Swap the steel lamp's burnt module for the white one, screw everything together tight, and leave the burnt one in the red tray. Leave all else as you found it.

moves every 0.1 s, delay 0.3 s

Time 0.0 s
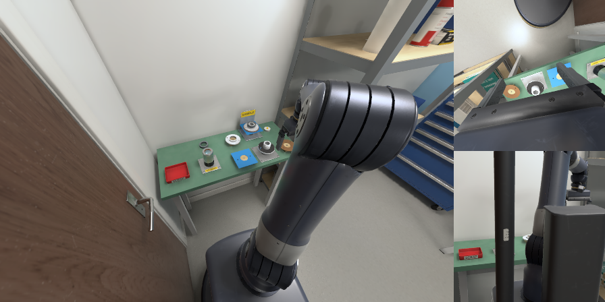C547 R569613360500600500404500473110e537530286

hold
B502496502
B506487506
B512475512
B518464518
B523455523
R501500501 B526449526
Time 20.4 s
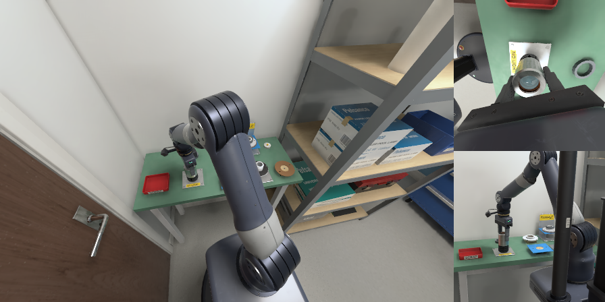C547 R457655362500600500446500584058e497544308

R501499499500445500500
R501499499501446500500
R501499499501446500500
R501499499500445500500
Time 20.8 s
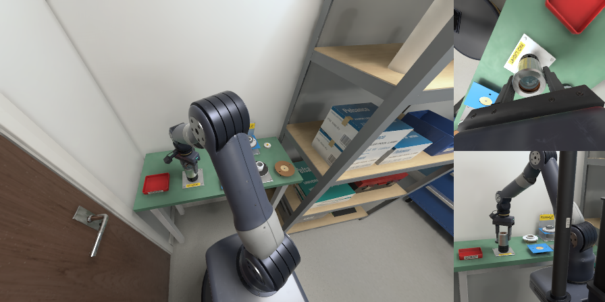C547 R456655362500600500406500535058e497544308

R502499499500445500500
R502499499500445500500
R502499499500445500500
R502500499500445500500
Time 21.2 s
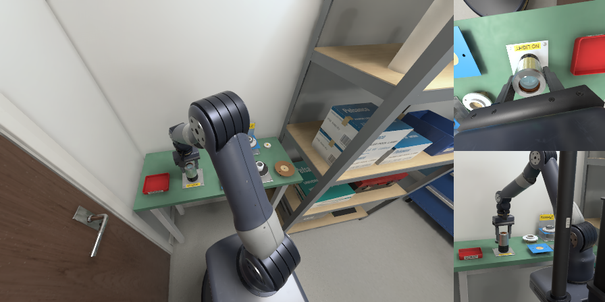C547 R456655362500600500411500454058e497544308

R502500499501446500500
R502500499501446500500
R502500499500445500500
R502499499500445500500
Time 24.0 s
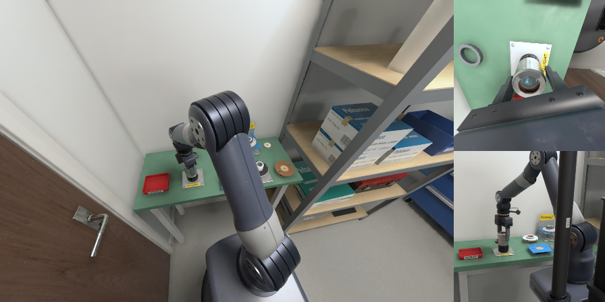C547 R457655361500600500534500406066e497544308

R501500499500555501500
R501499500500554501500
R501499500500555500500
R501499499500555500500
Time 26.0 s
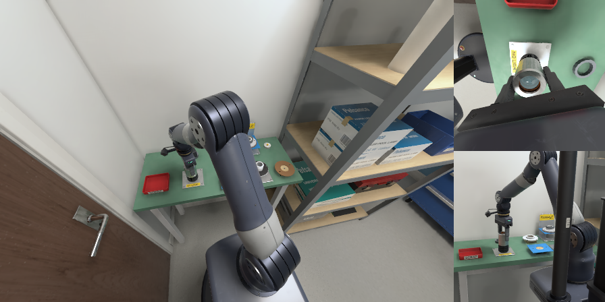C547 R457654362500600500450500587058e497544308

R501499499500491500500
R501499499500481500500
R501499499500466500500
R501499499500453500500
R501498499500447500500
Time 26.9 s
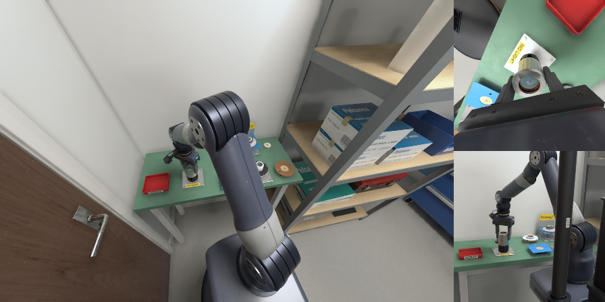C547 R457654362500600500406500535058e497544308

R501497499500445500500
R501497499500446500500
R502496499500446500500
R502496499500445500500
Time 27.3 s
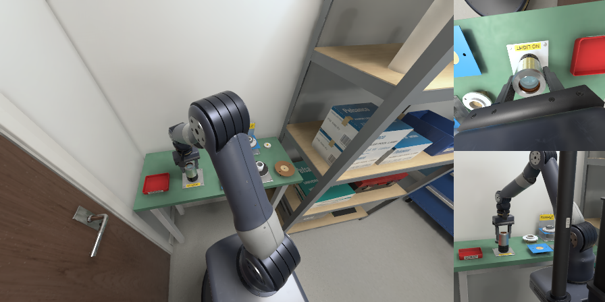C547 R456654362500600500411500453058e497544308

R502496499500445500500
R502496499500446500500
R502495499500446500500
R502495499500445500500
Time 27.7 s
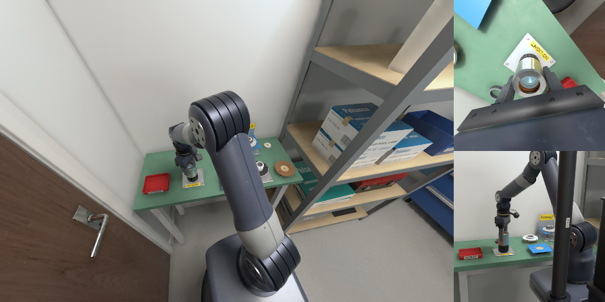C547 R457654361500600500475500403058e497544307

R502495499500445500500
R502494499500446500500
R501494499500445500500
R501494500500445500500
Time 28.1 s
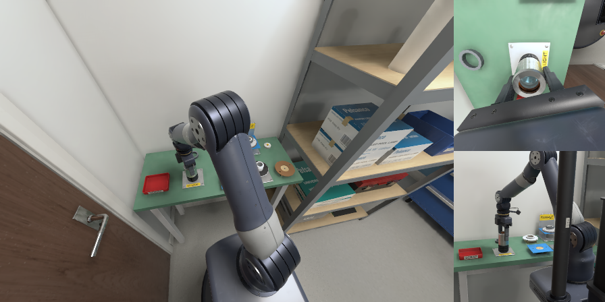C547 R457654361500600500555500416058e497544307

R501494500500446500500
R501493500500452500500
R502495499500462500500
R501499499500478500500
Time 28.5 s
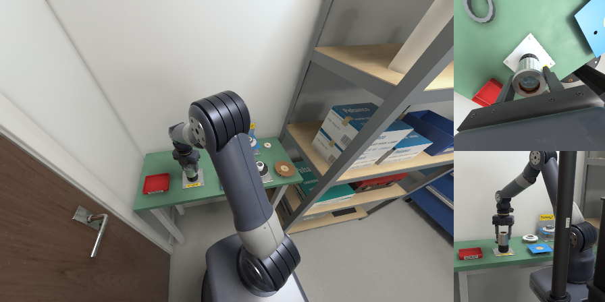C547 R457654361500600500599500483058e497544307

R501498499
R501498500
hold
R501497499
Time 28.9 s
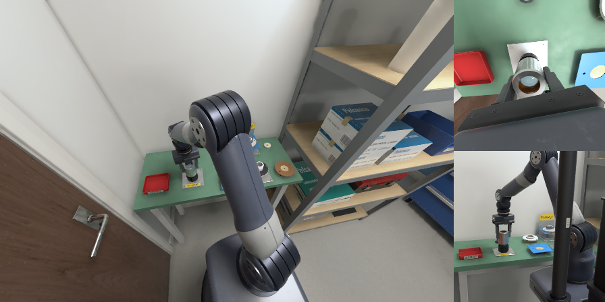C547 R456653361501600500592499540058e497543307

R501488499
R501478499
R501471499500506501500
R501468500500514501500
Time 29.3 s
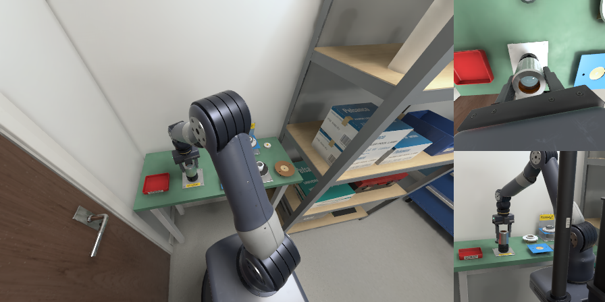C547 R457652361501600500592499539058e498543306

R499468502500523500500
R496471505500529500500
R489485513500531500500
R482502521500532500500
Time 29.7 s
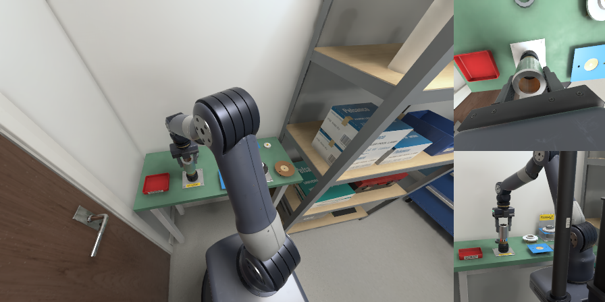C547 R456640362500600500597500526058e501539302

R477519526500532500500
R475530527500532500500
R475537527500532500500
R478539525500531500500
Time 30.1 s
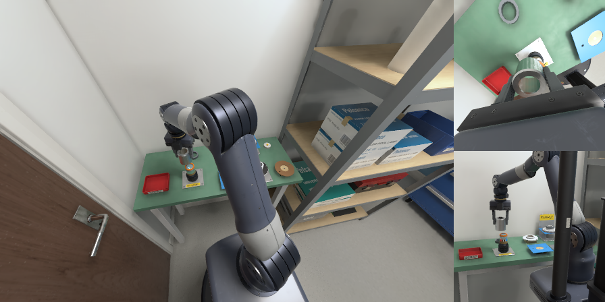C547 R450636369500600500598500478058e496545309

R481539522501525501500
R483538519501518501500
R489531512500509501500
R494523506
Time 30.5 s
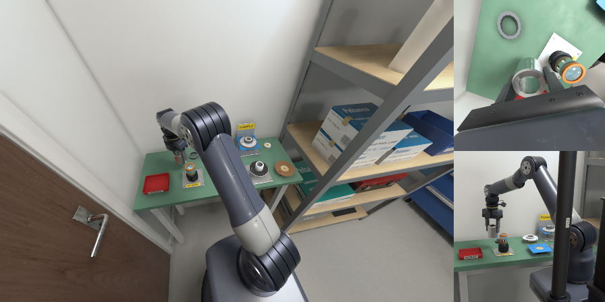C547 R440653380501600499577499436058e485560321

R498512502501500500500
R501506500501500500515
hold
hold
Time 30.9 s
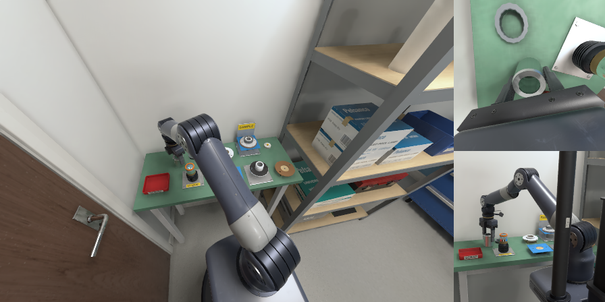C547 R435667385500600500569500427058e481569326

R501500499
hold
hold
hold
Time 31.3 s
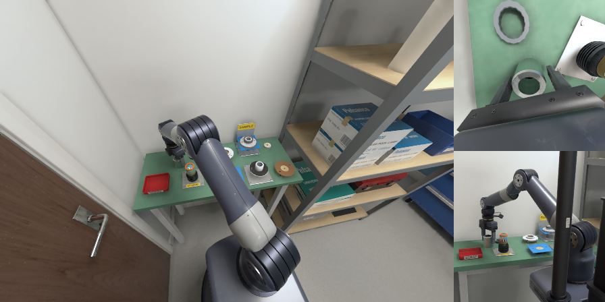C547 R435667386500600500569500427073e481569326

R501489499500500500496
R501478499500500500493
R501468499
R503463498500500500491
R509465491
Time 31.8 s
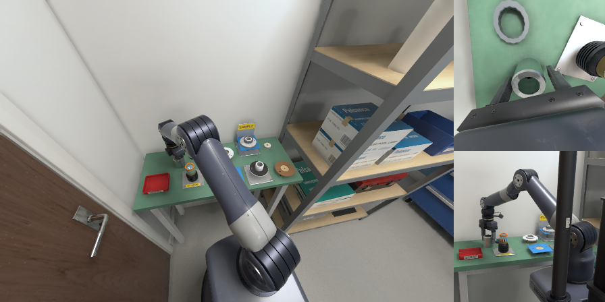C547 R435666385500600500569500427073e482568326

R517469482500500500495
R526475473
R531481467
R532489465
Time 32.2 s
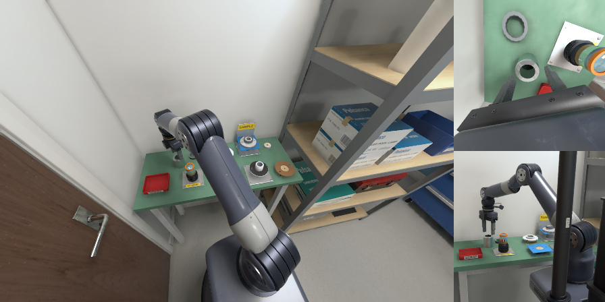C547 R437650383500600500569500427060e487558319

R531494466
R526499472
R520504479
R511513489
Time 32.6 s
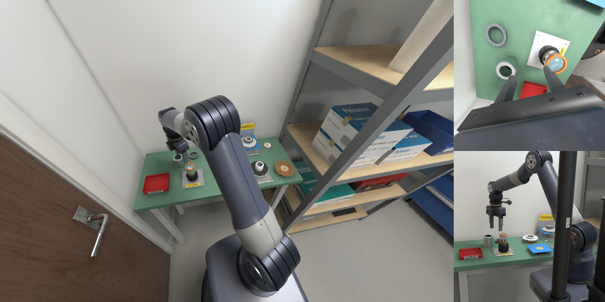C547 R450643369500600501569500427060e497544308

R504521497
R501523500
R501520500
R501512500
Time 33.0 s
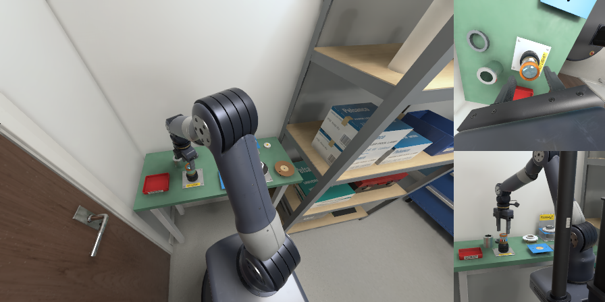C547 R456646362500600501569500427060e499541305

R501506499
hold
hold
R501499500500500500476
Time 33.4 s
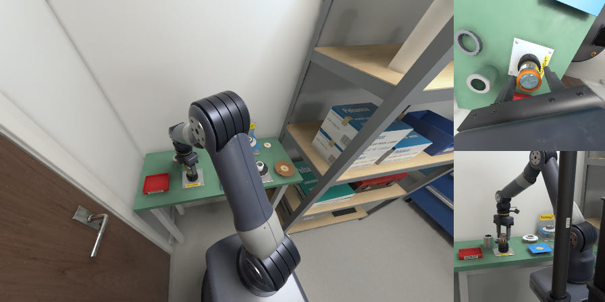C547 R457654362500600500569500427060e497544308

hold
hold
hold
hold
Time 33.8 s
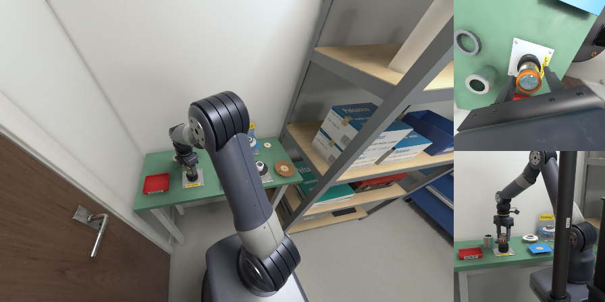C547 R457655361500600500569500427051e497544308

hold
R501500499500500500492
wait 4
R501493500
R502486501
R508486506
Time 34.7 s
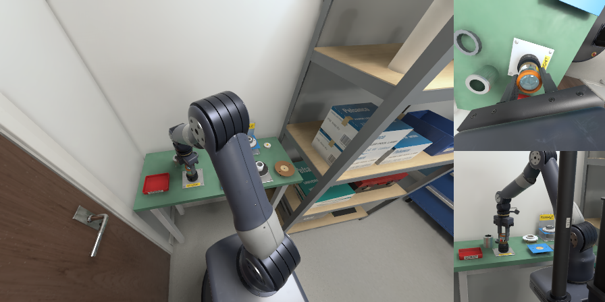C547 R457655361500600500569500427043e497544308

R515491512500501500500
R524502519500507500500
R532512526500515500500
R534521527500524500500
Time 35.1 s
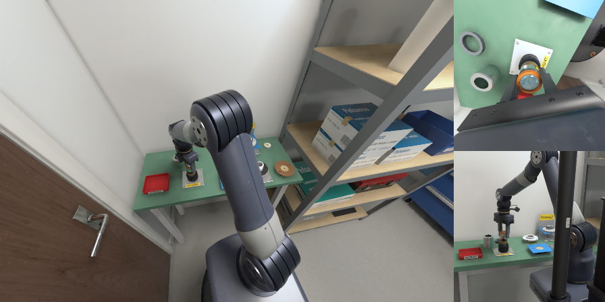C547 R458651363501600500569500427043e499543307

R532527526500529500500
R525531521501525500500
R519533515501519500500
R511528507501510500500
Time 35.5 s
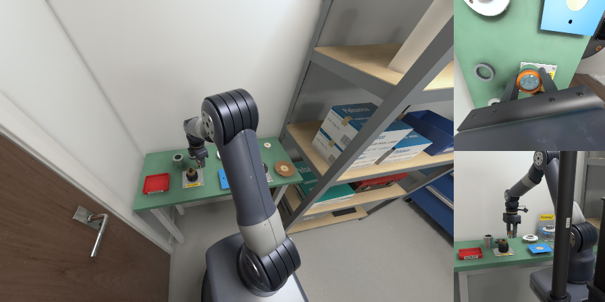C547 R470656373500600499551499414043e502545314

R505522502
R501513500500500500500
R500506500500500500513
hold
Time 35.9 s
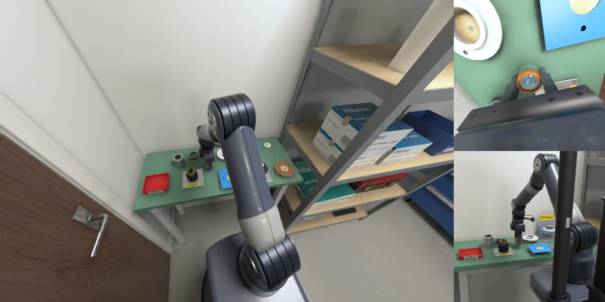C547 R479671380500600500524500403043e503553324

hold
hold
hold
hold
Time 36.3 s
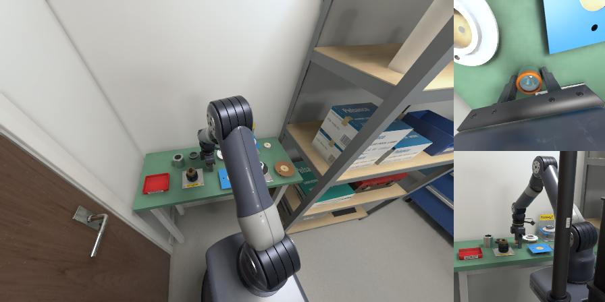C547 R479674380500600500524500403056e502554325

R501488499
R500475498500500500503
R498462496
R494456493500500500504
R483457485
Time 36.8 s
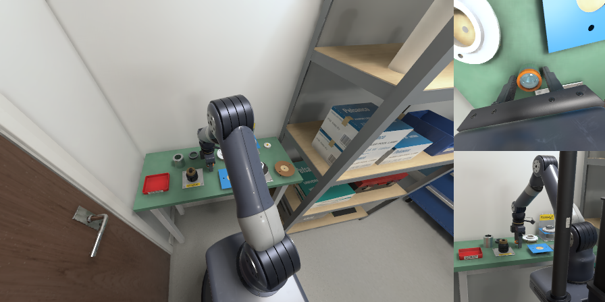C547 R479670380500600500524500403056e503553324

R473466476
R465480470
R463493468
R470506473
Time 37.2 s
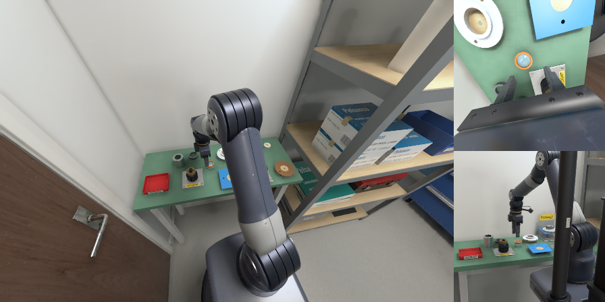C547 R473653375500600501524500403060e504545315

R479515481
R489520489
R497520496
R501513500
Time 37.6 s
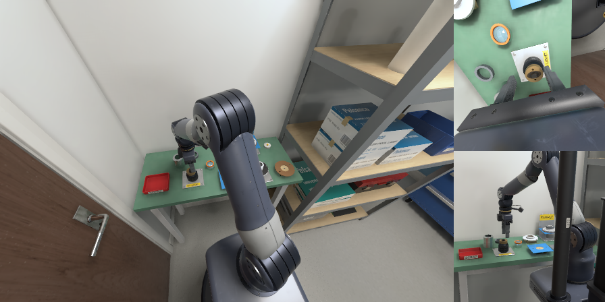C547 R458651363501600501524500403060e499543307

R502507500
hold
hold
R501499500500500500474
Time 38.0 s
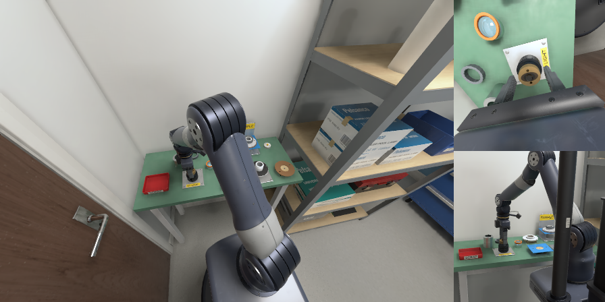C547 R456659362501600500524500403060e496545309

hold
hold
hold
hold
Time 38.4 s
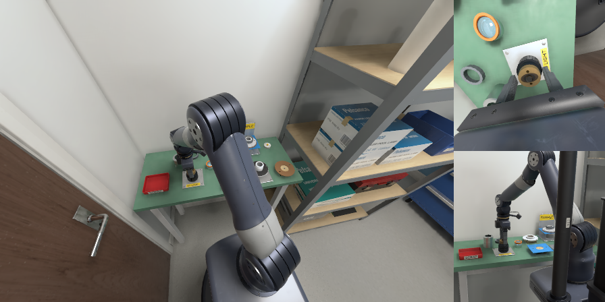C547 R456659362501600500524500403051e495546310

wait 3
R501494499
R500488499
R497486499500500501500
R491489497500499501500
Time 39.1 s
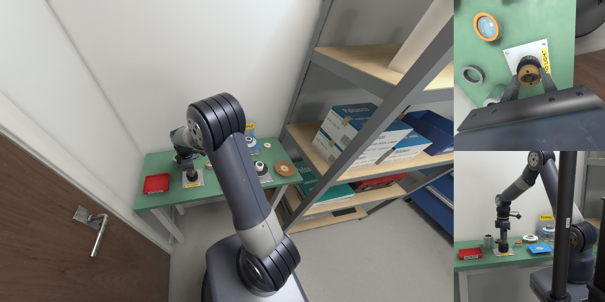C547 R457659362501600500524500403043e496545309

R480494494500493500500
R469498492500486500500
R464503491500478500500
R462506490500472500500
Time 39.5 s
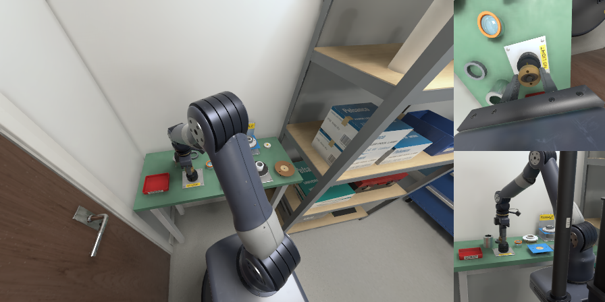C547 R454654361500600500524500403043e496544308

R461508490500469501500
R461509490500469501500
R462510490500469501500
R464511490500470500500
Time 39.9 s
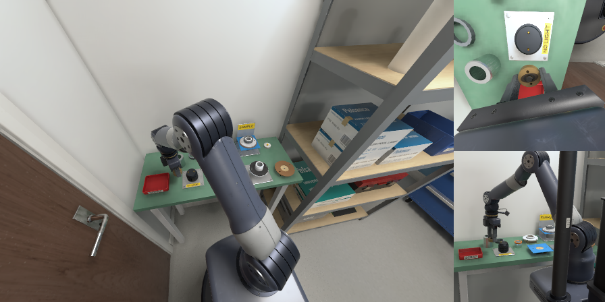C547 R439655358501600500553500415043e488549307

R469511492500476500500
R473510493500482501500
R482508495500491501500
R490506497
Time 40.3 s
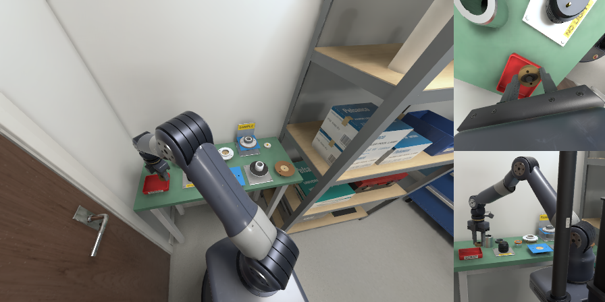C547 R422660354501600500586499449043e477556308

R496503498
hold
hold
hold
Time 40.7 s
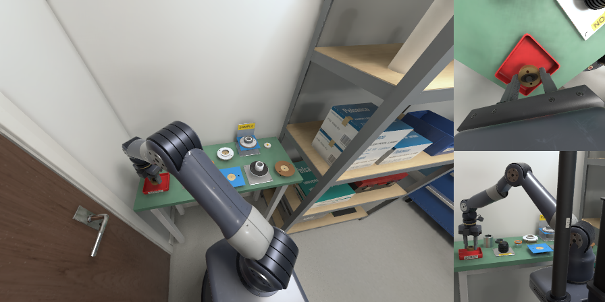C547 R413664352500600500593500464043e471562308

R501506502
R500513503
R499516503
R499514503
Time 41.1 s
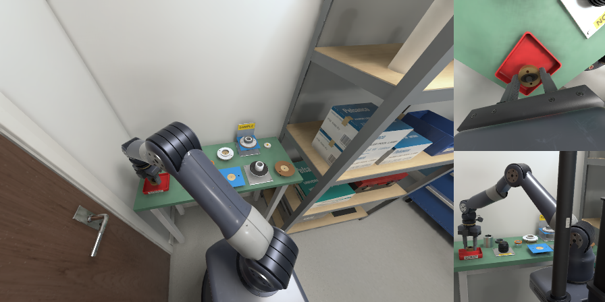C547 R412666352500600500593500464043e471563309

R501510502
R501505500500500500510
hold
R501500499
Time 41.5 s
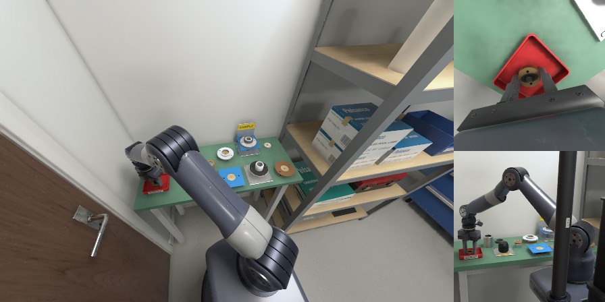C547 R412672353500600500593500464043e469566310

hold
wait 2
R501487499
R503475500
R510465503
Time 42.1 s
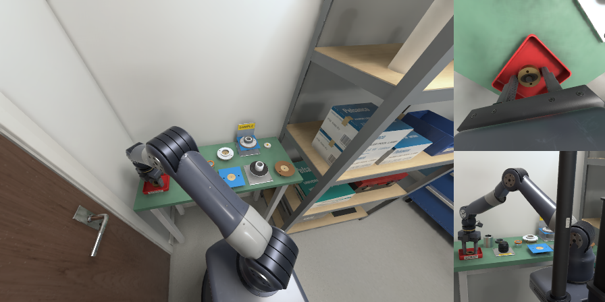C547 R412673353500600500593499464053e468567311

R519462508500500500503
R531463513500501500500
R541470517
R546476519500501500500
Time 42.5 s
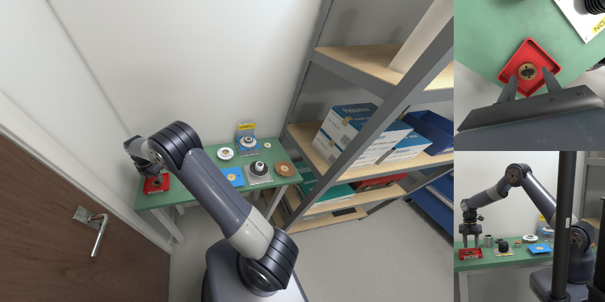C547 R415661354500600500593500464054e472562309

R548480520500502500500
R549483521
R550485521501501500500
R551487522501502500500
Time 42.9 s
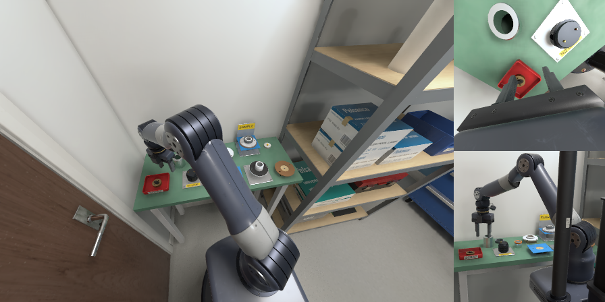C547 R435648363500600500592500461056e487550309

R550489521500502500503
R550491522
R551492522500501499500
R551493522500502499500
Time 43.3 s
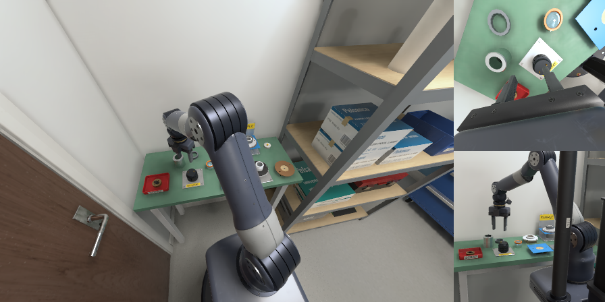C547 R454643371499600500591501459056e496545310

R551493522
R550495521500501500500
R551495521501502500500
R551496522
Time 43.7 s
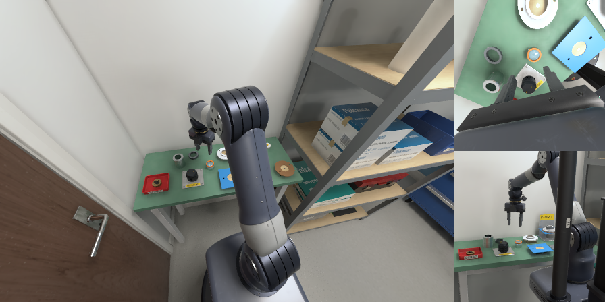C547 R476640381500600500591500457059e506543312

R550498522500501499500
R550500521500502499500
R551500521
R551500521500502500500
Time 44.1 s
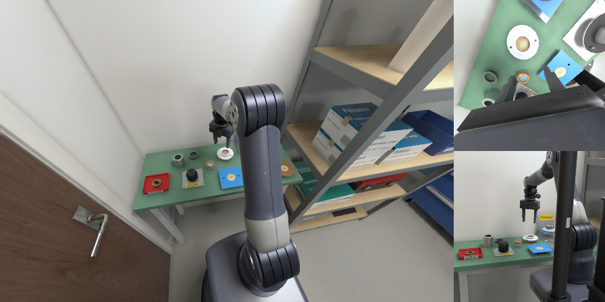C547 R498638390500600500590500456059e515543315

R551502522
R551503522501501500500
R550505521501502500500
R550507521
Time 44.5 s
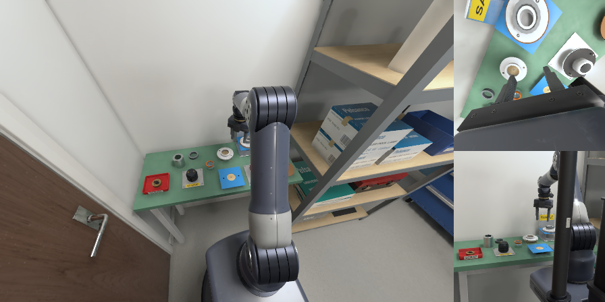C547 R524639401500600499588500453059e526547323

R550509521500501499500
R549512521500502499500
R547516520
R543523518501501500500
